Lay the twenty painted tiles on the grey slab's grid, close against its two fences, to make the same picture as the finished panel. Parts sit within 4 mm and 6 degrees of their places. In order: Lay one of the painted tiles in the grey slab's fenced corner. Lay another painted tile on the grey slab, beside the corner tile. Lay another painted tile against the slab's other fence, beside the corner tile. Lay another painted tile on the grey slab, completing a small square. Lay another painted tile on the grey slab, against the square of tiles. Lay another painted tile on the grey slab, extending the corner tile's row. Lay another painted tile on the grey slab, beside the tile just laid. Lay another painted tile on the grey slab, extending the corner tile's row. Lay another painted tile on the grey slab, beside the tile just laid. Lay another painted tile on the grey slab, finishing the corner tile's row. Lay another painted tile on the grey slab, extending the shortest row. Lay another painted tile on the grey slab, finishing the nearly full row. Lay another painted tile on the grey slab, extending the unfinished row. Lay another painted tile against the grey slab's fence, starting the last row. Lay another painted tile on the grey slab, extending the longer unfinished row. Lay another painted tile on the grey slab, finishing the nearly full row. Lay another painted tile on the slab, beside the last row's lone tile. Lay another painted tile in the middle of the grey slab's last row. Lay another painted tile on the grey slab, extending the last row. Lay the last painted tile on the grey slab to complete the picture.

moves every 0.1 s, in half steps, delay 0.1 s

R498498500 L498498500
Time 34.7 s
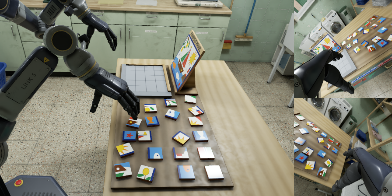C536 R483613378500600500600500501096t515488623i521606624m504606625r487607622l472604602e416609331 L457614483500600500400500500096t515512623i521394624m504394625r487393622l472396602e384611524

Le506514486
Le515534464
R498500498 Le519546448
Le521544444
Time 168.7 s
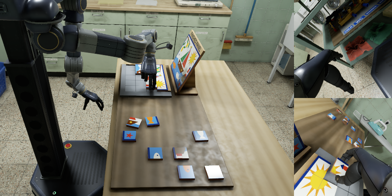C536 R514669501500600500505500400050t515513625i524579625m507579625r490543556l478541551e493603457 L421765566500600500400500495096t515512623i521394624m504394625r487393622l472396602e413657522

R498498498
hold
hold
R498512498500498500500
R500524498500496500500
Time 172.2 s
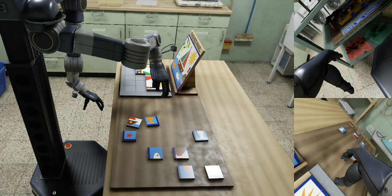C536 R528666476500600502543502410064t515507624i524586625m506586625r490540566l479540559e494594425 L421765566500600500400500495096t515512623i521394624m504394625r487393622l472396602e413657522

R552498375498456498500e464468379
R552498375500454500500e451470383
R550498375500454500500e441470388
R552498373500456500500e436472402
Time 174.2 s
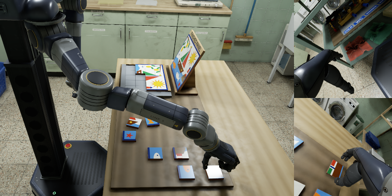C536 R570671379500600500600500507064t515507624i524586625m506586625r490540566l479540559e469601385 L421765565500600500400500495096t515512623i521394624m504394625r487393622l472396602e413657523

R498498502
hold
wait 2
R496496504
hold
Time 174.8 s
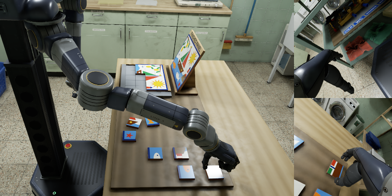C536 R570671379500600500600500508064t515507624i524586625m506586625r490540566l479540559e469601385 L421765565500600500400500495096t515512623i521394624m504394625r487393622l472396602e413657523

R498496502
hold
hold
R498512506
R496526508
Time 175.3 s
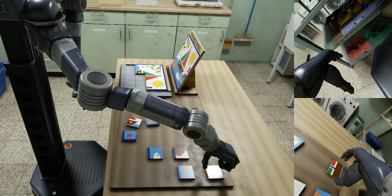C536 R570671379500600500600500508064t515507624i524586625m506586625r490540566l479540559e469602385 L421765565500600500400500495096t515512623i521394624m504394625r487393622l472396602e413657523

R496532506500502500500
R498526504t500504500i500496500m500496501
R498518504t500505500i500495500m500495501
R498510502t500505500m500495500
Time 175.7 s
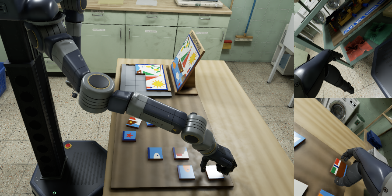C536 R569678380500600500600500507058t515510624i524583626m506583626r490540566l479540559e470605387 L421765565500600500400500495096t515512623i521394624m504394625r487393622l472396602e413657523

Rt500504500i500495500m500495500
Rt500504500i500495500m500495500
Rt500504500i500495500m500495500
Rt500502500i499499500m500499500
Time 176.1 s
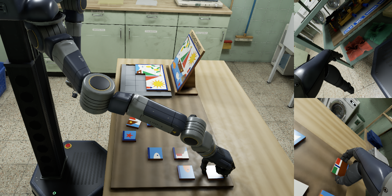C536 R569679380500600500600500507052t515512624i524579626m506579626r490540566l479540559e470606387 L421765565500600500400500495096t515512623i521394624m504394625r487393622l472396602e413657523

Rt500507500i499498500m500498499r500500499l500500499
Rt500512499i499496500m500496499r500500497l500500497
R500494502t501513498i500495499
R501474508500502500500t501513498i500494499m500494498r500500497
R507452516500506498500i500493499m500493499r500500497l501501498
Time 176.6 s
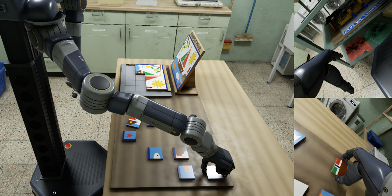C536 R570679380500600500600500507051t515514624i524579626m506580626r490540563l479540557e470605386 L421765565500600500400500495096t515512623i521394624m504394625r487393622l472396602e413657523

R516440539498516498500l501501498e511444491
R526440564498526500500r500500497l501501498
R529458586500534500500r500501497l500500498
R528480600502540500500
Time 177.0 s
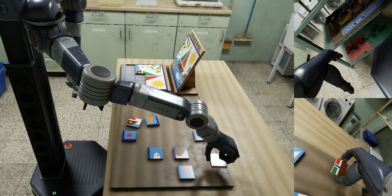C536 R575666392500600500599500489050t515514624i524579625m507579626r490540560l479541554e474592387 L421765565500600500400500495096t515512623i521394624m504394625r487393622l472396602e413657523

R515494609502542500500r500501497l500500498
R503496616500544500500e544472557
R486496619500544500500e544478561
R472496622500544500500m499493498r500501499l500501499e542480565
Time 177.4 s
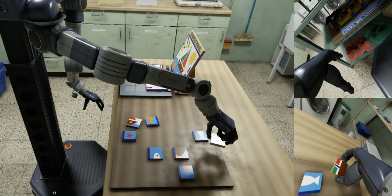C536 R577666414500600500593500462050t515513624i524579625m507579626r490541557l479541552e484585399 L421765565500600500400500495096t515512623i521394624m504394625r487393622l472396602e413657522

R458498624500544500500e536484566
R446498621502542498500e536490568
R437498616502542500500r499502499e528494566
R429498612500540500500e528500572
